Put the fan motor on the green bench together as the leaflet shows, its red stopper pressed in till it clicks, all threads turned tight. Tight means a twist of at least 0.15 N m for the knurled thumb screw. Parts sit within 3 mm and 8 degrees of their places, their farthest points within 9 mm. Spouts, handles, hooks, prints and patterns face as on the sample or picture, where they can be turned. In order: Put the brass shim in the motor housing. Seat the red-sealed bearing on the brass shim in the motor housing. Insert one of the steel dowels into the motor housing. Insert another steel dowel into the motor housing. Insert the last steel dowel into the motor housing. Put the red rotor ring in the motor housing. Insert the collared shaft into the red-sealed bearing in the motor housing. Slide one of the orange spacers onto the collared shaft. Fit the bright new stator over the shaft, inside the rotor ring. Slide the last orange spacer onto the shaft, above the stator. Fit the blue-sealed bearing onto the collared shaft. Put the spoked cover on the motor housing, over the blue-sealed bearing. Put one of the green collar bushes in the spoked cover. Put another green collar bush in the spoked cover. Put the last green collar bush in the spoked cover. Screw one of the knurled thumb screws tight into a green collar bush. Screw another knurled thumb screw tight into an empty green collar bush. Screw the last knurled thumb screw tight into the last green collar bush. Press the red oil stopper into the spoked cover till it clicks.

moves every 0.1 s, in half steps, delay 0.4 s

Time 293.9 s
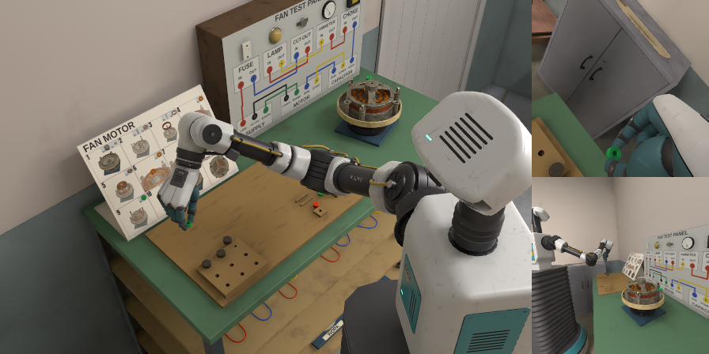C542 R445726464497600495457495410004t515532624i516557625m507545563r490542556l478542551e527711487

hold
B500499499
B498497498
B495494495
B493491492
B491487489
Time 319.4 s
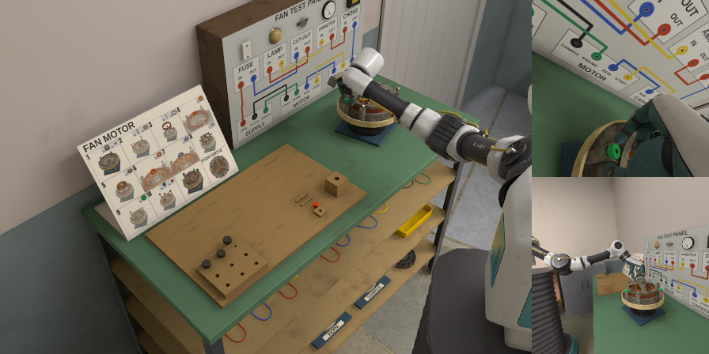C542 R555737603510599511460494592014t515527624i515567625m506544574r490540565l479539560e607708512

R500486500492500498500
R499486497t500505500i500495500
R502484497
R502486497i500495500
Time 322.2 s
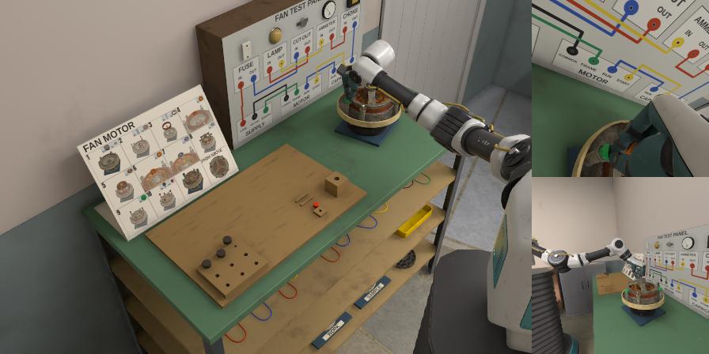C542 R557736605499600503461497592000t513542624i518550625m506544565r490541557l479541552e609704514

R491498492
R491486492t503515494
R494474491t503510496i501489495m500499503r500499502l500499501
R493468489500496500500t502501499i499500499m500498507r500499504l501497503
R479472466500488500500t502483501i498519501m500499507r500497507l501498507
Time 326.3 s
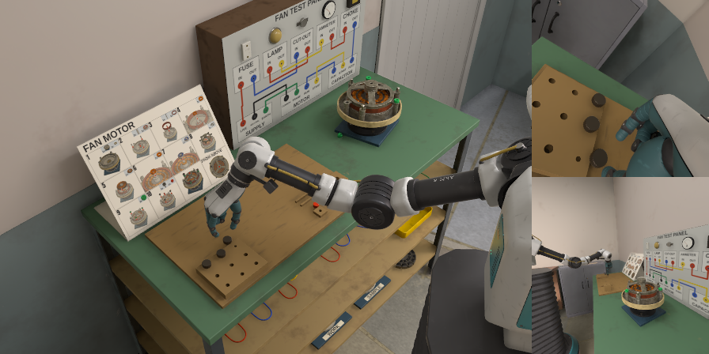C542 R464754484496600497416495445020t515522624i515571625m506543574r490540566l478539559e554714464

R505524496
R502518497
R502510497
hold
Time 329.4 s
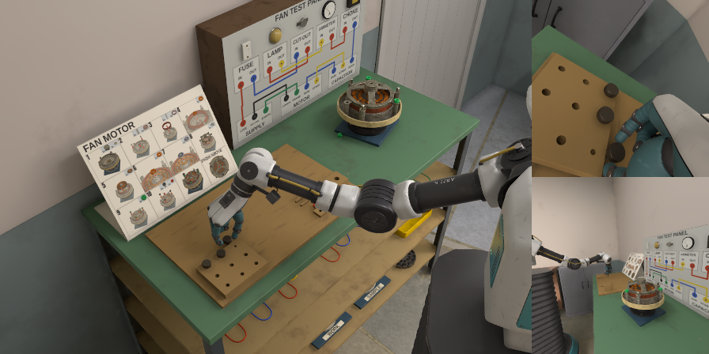C542 R465762484496600497416495446014t515527624i515568625m507544568r491540560l478539554e556717464

R501486498m500501501r500500502l501500501
R501476498
R501462498
R504454498t500505500i499496500
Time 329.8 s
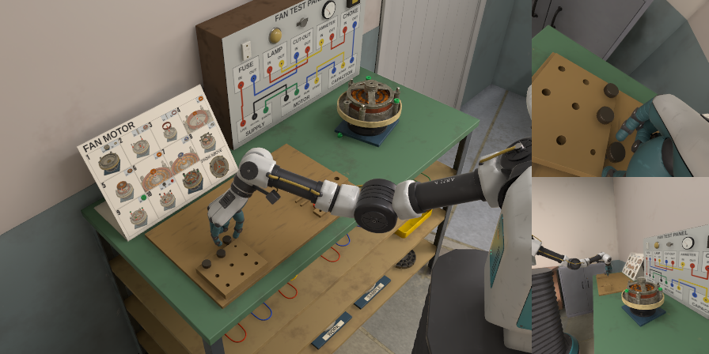C542 R465762484496600497416495446020t515522624i515571625m506543573r491540564l478539558e556717464

R502456497
R502466497i500496500
R502482497t501503499i501496499
Rt500499500i500499500
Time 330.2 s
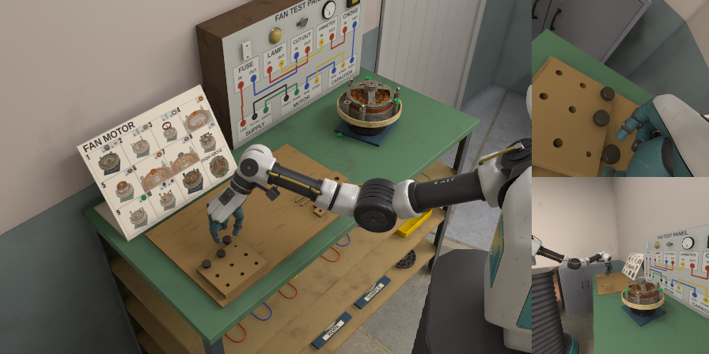C542 R465759484496600497416495445020t515522624i515571625m506544574r491540565l479539559e556716464

Rt500504499i500495499
Rt501509498i501491498m500500497r500500498l500500498
Rt501513497i502487497r500500497
Rt500496501i500504501m500500501r499500501l500500501 B503499497
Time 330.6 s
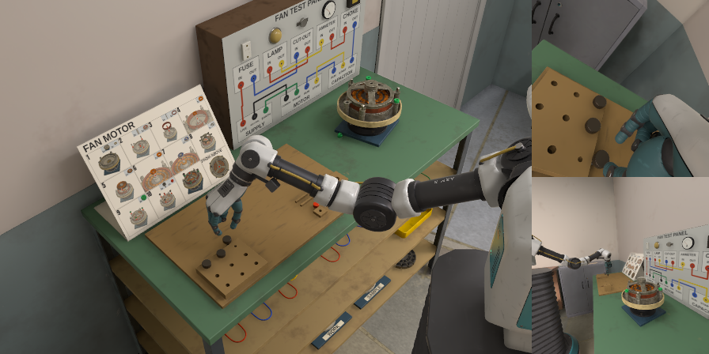C542 R465752484496600497416495446013t515527624i515567625m506544574r491540565l479539559e555716464

Ri499508502m500500502 B510494489
Rm500500502r500500502 B520488478
Rm500500501 B530483468
B535479462
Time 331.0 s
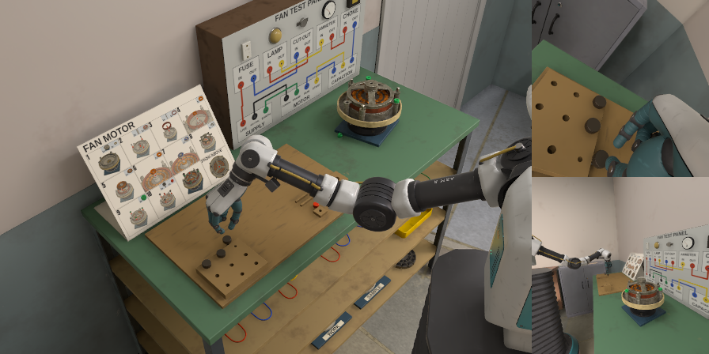C542 R465752484496600497416495446000t516536622i516558623m506544571r491540564l479539558e555715464

B536478461
B533480464
B526485472
B516491482
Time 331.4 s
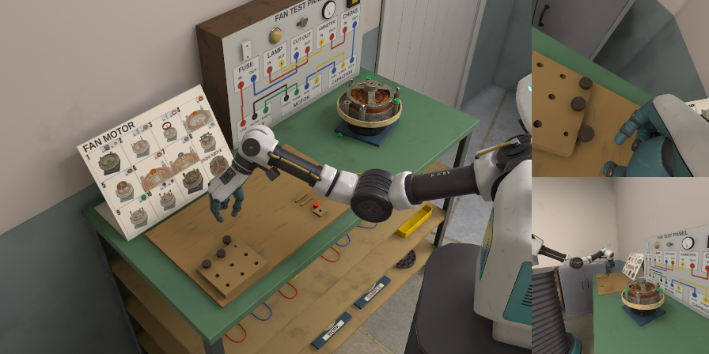C542 R465751498495600498413495450012t515528624i516565625m506544574r490540566l479539560e553715474

hold
hold
hold
hold
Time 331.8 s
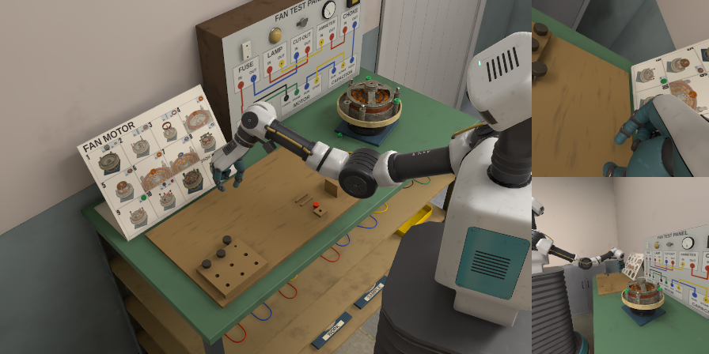C542 R465753526496600497409495460013t515527624i516566625m506544574r490540566l479539560e551716492

hold
hold
R500496500
hold
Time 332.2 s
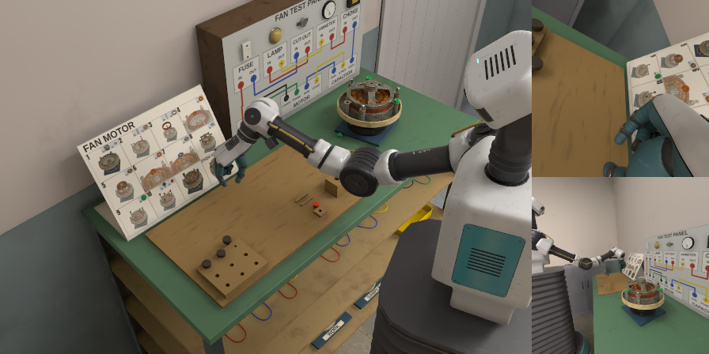C542 R466752527495600498408495461013t515527624i516566625m506544574r490540566l479539560e551716493

hold
hold
R510498504503504499500
R520500513505508496500
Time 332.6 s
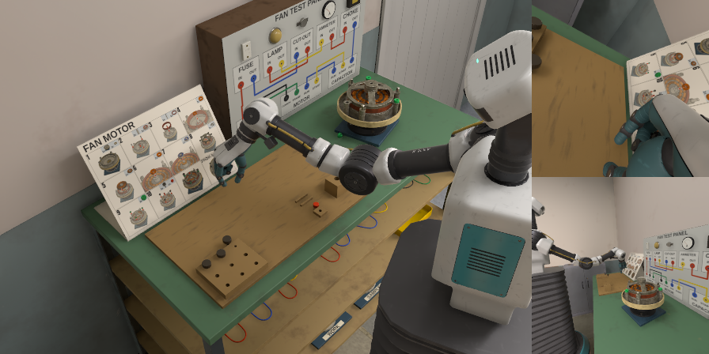C542 R465752528495600498408495461013t515527624i516566625m506544574r490540566l479539560e551715494

R541502530510514492500
R557504542513520490500
R569508552517526487500
R574508555518530485500
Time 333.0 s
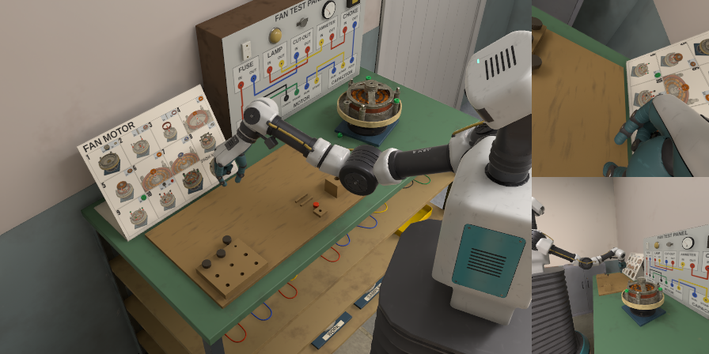C542 R466752529495600499408495462013t515527624i516566625m506544574r490540566l479539560e552716493

R576508556520530486500
R576510556522530488500
R578510557522528490500
R577510559522528490500
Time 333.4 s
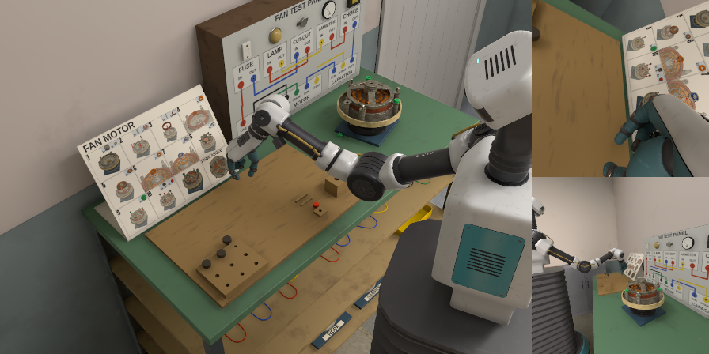C542 R476754537502600507403504474013t515527624i516566625m506544574r490540566l479539560e558722494

R575510558524528491500
R576510556525528490500
R578510557526528492500
R575508558528526493500
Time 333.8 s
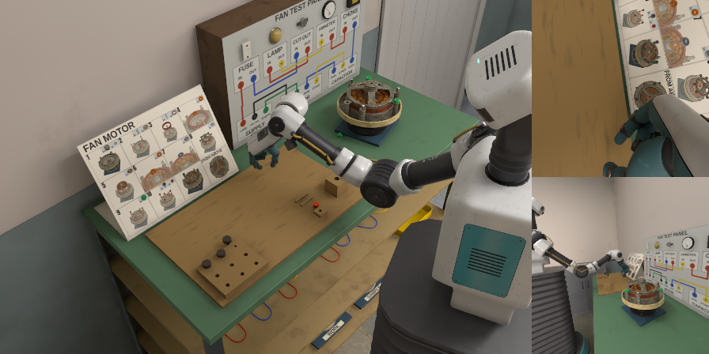C542 R490756548512598518401514494013t515527624i516566625m506544574r490540566l479539560e567729495

R575510558528526493500
R578510557528526493500
R576510556528524496500
R576510556530524497500
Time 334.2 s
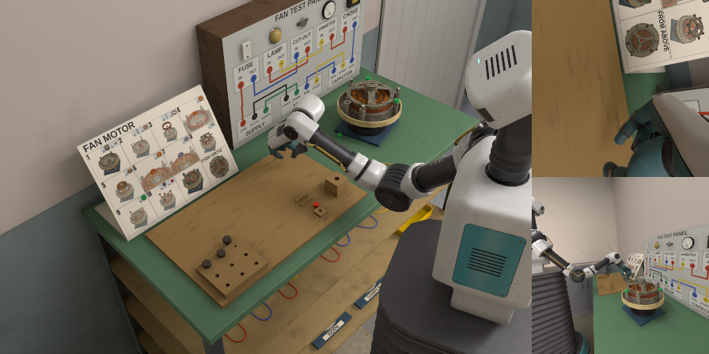C542 R508759563524592532404518519013t515527624i516566625m506544574r490540566l479539560e576735497

R576510556532524498500
R577510559532524498500
R571510556529520499500
R566510550526518500500
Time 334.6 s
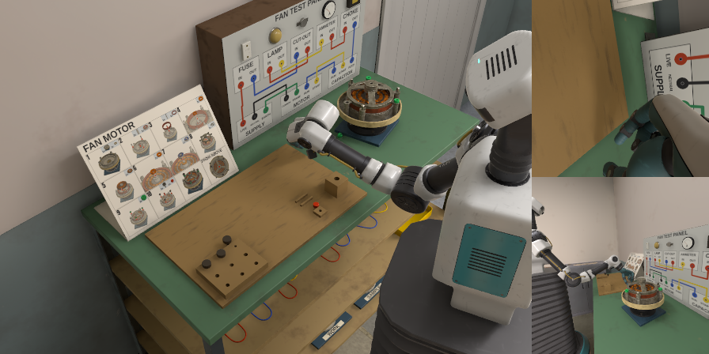C542 R524761576534583544409516539013t515527624i516566625m506544574r490540566l479539560e587738499

R547506534521512501500
R530502521513508501500
R515500507507504500500
R506496501
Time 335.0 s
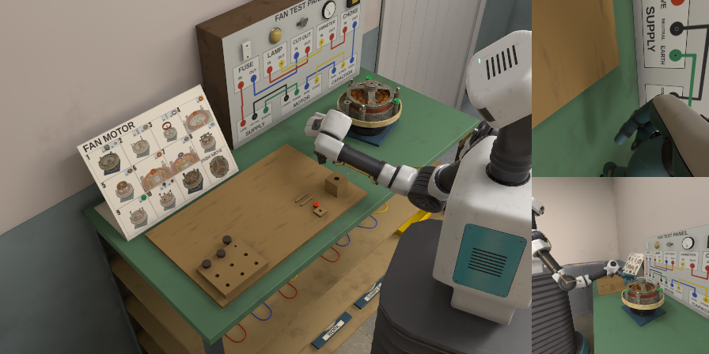C542 R537763588541574553416508554013t515527624i516566625m506544574r490540566l479539560e598740501

hold
hold
hold
hold
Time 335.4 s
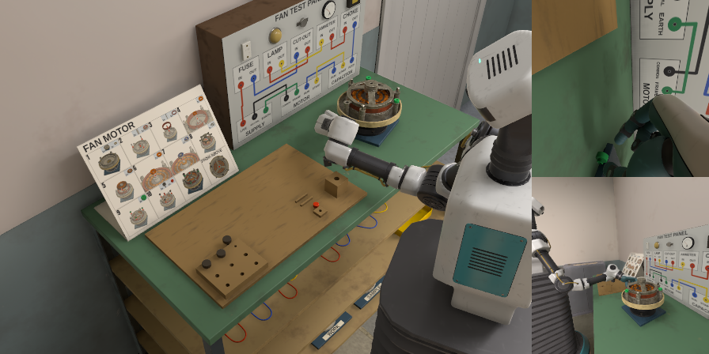C542 R546765595545568558421500561013t515527624i516566625m506544574r490540566l479539560e603740501

R501496498
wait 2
R507504504
R513512513
R517518518
R517518518
R515516514
R513512510
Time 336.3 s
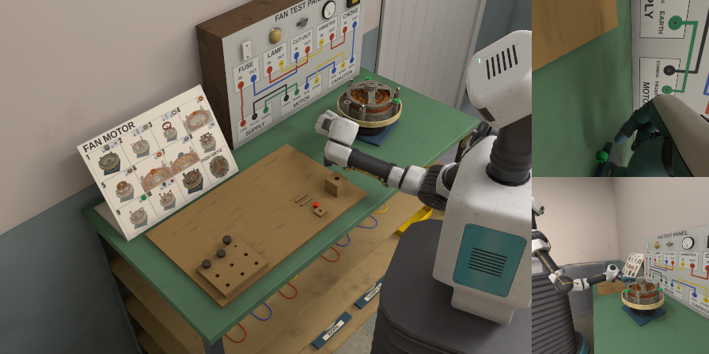C542 R547765595546567559421500562013t515527624i516566625m506544574r490540566l479539560e604740502

R509506505
hold
hold
Rt500504500i500496500
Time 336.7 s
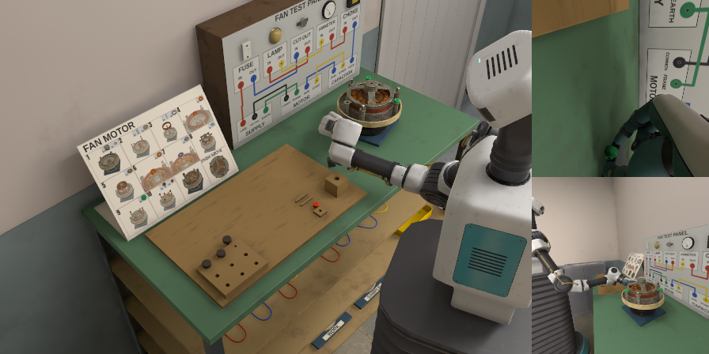C542 R550769599546567559421500562013t515527624i516566625m506544574r490540566l479539560e605739503

hold
Rt500504500i500496500
Rt500504500i500496500
Ri500496500
Rt500504500i500495500
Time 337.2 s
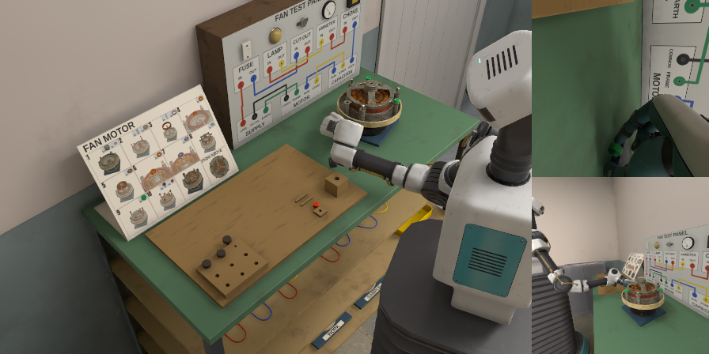C542 R551770600546567559421500562012t515528624i516565625m506544574r490540566l479539560e606739504

Rt500504500i501495500
Rt500504500
Rt500503499i501495498l500500499
Rt501506498i502491497m500500497r500501498l500500498
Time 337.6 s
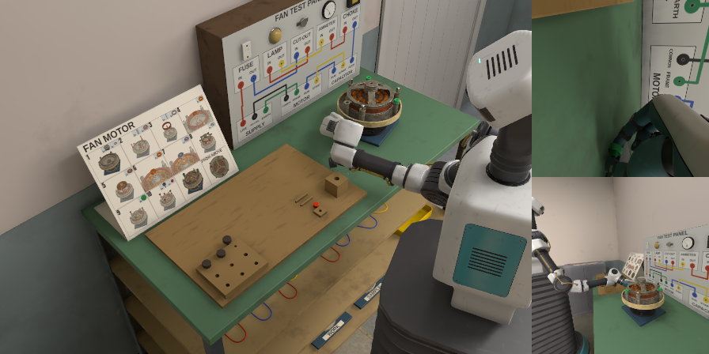C542 R551770600546567559421500562004t515533624i516560625m506544574r490540566l479539560e606739504

Rt501508497i502490496r500500497l501500497
Rt501505498i501495498m500500497r500500497
Rt501505498i501494498m500500497r500500497l501500497
Ri500495499m500500497r500500497
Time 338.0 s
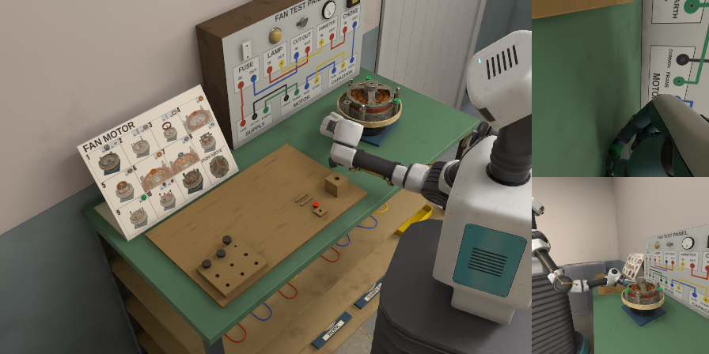C542 R551770600546567559421500562001t515535625i516558626m506544574r490540566l479539560e606739504

Rt500504499i500496499m500500497r500500497l500500498
Rt500505499i500494498m500500497r500501498l500501498
Rt500503499i500496498
hold
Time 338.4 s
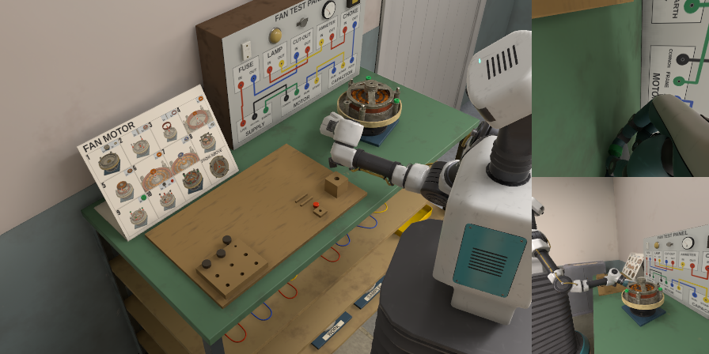C542 R551770600546567559421500562001t515535624i516557625m506544570r490540562l479539556e606739504

Rt501504499r499501500
hold
R497492493
R491484488
